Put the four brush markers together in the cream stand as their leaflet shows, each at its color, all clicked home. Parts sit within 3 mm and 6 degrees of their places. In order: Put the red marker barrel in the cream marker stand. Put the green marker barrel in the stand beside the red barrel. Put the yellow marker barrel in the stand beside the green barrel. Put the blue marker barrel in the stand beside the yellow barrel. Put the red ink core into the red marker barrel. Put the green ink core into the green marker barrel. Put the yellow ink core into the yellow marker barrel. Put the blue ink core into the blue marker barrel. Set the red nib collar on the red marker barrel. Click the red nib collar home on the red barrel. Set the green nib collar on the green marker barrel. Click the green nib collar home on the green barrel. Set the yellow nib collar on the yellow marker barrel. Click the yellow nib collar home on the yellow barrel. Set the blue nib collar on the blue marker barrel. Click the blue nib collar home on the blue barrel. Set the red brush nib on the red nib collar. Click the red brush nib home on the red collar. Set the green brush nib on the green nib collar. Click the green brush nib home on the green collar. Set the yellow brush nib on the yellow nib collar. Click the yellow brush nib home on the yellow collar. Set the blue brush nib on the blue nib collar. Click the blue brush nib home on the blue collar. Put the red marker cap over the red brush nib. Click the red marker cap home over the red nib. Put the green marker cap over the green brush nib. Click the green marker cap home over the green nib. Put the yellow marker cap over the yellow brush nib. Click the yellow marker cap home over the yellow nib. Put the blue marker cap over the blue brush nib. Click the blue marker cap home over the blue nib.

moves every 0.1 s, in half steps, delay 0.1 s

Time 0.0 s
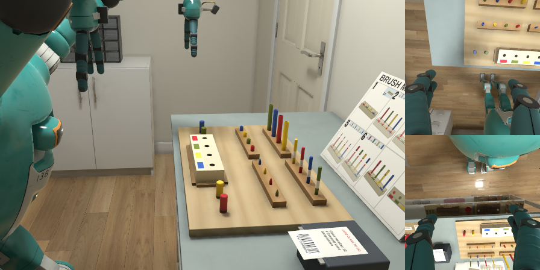C522 R443545440500600500489500599126t500425646i512574647m488574647e450504368 L492548552500600500511500401126t500575645i512426647m488426647e424509572

hold
R498492501e514508505 L499492498e505508506
R497476500500500497500e532512516 L497472500500500497500e510512513
R497458500e536506521 L497452500e511502512
R497448500e527494522 L497444500e512490503
R497448500e517488520 L497448500500500500500e512484496
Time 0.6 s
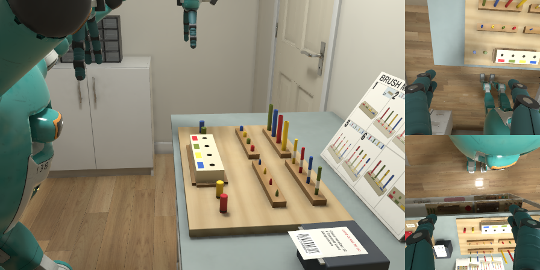C522 R442536440501600500489500599126t500425646i512574647m488574647e456505372 L492538552501600500511500401126t500575645i512426647m488426647e426509574

R500458500e510488517 L500458500e511486492
R504476502e507496512 L504478499e512492493
R507496500500500503500e511514512 L507504500500500503500e514506495
R507504500e510516507 L506510501500500503500e512512496
L503512500e507510500
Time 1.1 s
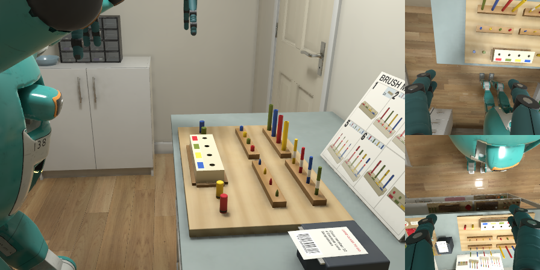C522 R443531440499600500489500599126t500425646i512574647m488574647e459506375 L492535552499600500511500401126t500575645i512426647m488426647e429509572

hold
L497494500
hold
B504497498
R500500500 B512491494
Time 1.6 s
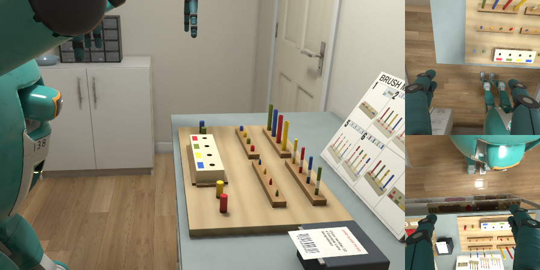C522 R443531440500600500489500599126t500425646i512574647m488574647e459505374 L493534552500600500511500401126t500575645i512426647m488426647e430508572

B521483490
B530476486
B536471482
B541468480
B543466479
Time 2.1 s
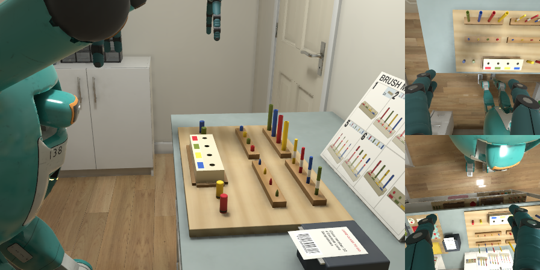C522 R460531424500600500494500600126t500425646i512574647m488574647e472505358 L516534533500600500505500400126t500575645i512426647m488426647e453508557

B543466479
B541467479
B537470481
B531475484
B524481488
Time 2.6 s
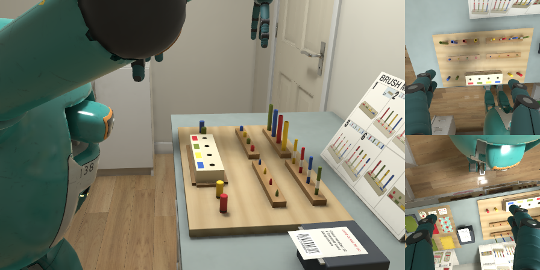C522 R480531402500600500502500600126t500425646i512574647m488574647e487505336 L544534506500600500498500400126t500575645i512426647m488426647e483508535

B516488492
B507495497
hold
hold
hold
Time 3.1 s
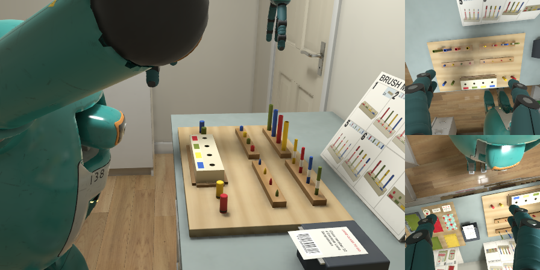C522 R483531399500600500503500600126t500425646i512574647m488574647e490505331 L548534502500600500497500400126t500575645i512426647m488426647e488508531

hold
hold
hold
hold
R501500482e484494479
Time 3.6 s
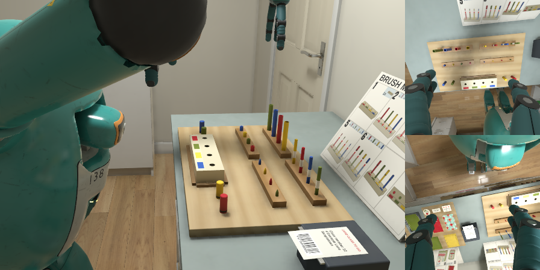C522 R483531399500600500503500600126t500425646i512574647m488574647e490505331 L548534502500600500497500400126t500575645i512426647m488426647e488508531

R506500458e464488452
R508500434e442484426
R506500418e419482416
R506500405e408488414
R510500397e414510419
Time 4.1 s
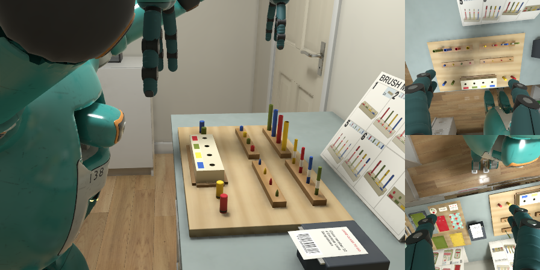C522 R485531380500600501503499600126t500425646i512574647m488574647e472502312 L548534502500600500497500400126t500575645i512426647m488426647e488508531

R511500394e423524430
R511496394e426524441
R510500393e427526450
R511498394e423518458
R510502403e423504470
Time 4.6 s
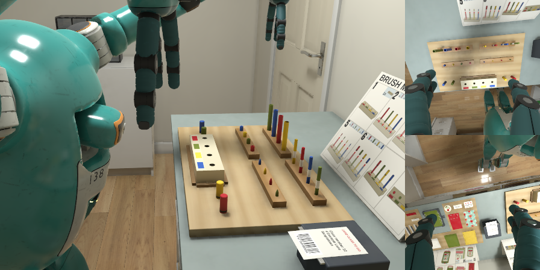C522 R488531352500600501503499600126t500425646i512574647m488574647e451508297 L548534502500600500497500400126t500575645i512426647m488426647e488508531

R510500413e429498478
R506500431e450500487
R504500449e467500492
R504500472e483498498
hold
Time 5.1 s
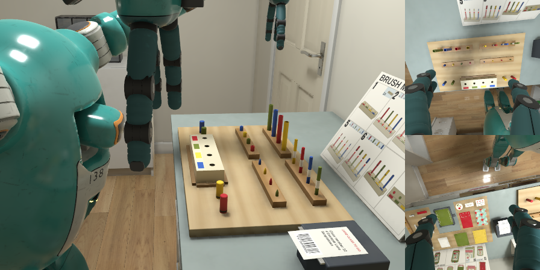C522 R489531335500600501503499600126t500425646i512574647m488574647e438508293 L548534502500600500497500400126t500575645i512426647m488426647e488508531

hold
hold
L500500500
hold
L501502502500494500500t500492500i500509500m500509500
L501506502500486500500t500488500i500512500m500512500e492490503
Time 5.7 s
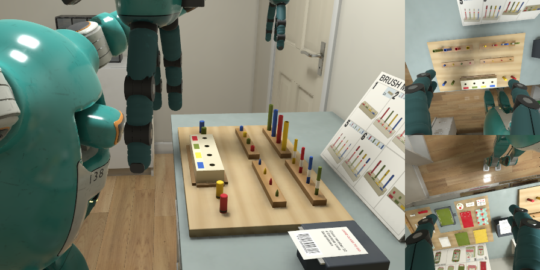C522 R490531335500600501503499600126t500425646i512574647m488574647e438508293 L548534502500600500497500400126t500575645i512426647m488426647e488508531

L504512505500480500500t500489500i500511500m500511500
L506520511500478500500t500491499i500511499m500511499e490490507
L508528514500478500500t500493500i500511500m500511500e492496509
L509528516500478500500t500494500i500511500m500511500e494502509
L511532514500478500500t500494500i500512500m500512500
